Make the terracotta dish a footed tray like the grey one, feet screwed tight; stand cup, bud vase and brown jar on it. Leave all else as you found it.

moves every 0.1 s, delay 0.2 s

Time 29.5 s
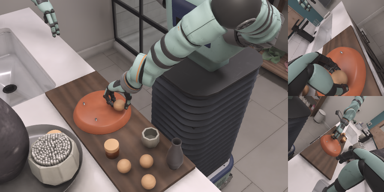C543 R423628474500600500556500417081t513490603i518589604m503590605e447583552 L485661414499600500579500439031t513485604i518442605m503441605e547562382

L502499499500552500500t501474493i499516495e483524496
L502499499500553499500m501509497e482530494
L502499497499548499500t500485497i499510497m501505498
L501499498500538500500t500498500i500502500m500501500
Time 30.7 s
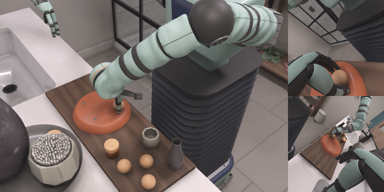C543 R423628473500600500556500417081t513490603i518589604m503590605e447582552 L485661413500600500527500404048t513492605i518431606m503432605e541570380

L500498500500452500500
L500498500500452501500
L500498500500452501500
L500499499500452501500
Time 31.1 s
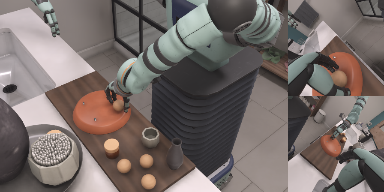C543 R423628474500600500556500417081t513490603i518589604m503590605e447583552 L485661414500600500585500448049t513492605i517430606m503430605e548562381

L500499499500452501500
L500498499499452500500
L499498499499452500500e480499520
L499498500499452501500e479507515
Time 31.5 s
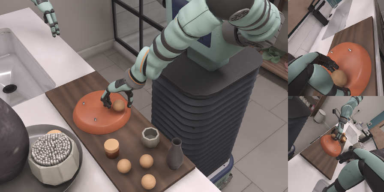C543 R423628473500600500556500417081t513490603i518589604m503590605e447583552 L485661413500600500598500519049t513492605i517430606m503430605e544559387

L500499500500452501500e477509517
L500499499500453500500
L500499500500453500500t500499500m501501500
L500498501499455500500t501490499i500506499m501503499
